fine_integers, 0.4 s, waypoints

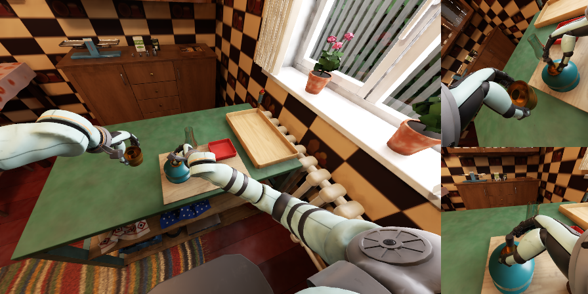R 543 -13 864, 34 64 -69, 89 -46 0, 48, tips 13 6 105, 18 61 106, 3 72 105. L 528 115 944, 0 0 -100, -92 38 0, 51, tips 12 -7 104, 18 -71 105, 3 -70 105. Base. Camera 154 -38 1326, 62 -26 -74, -33 -94 5
54342,-1268,86392,-21945,-13317,-9391,4751,1257,644,10491,1769,6137,10569,335,7173,10537,52829,11547,94382,17405,-26106,50,5083,1224,-687,10431,1820,-7074,10533,295,-6988,10521,0,0,0

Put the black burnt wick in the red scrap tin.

54391,-1291,86375,-21953,-13318,-9382,3156,1255,1536,10490,1772,6080,10570,336,6048,10543,52540,13850,94353,15745,-27161,-2,3593,1361,-2424,10250,1766,-5898,10427,316,-6453,10438,4,-13,0
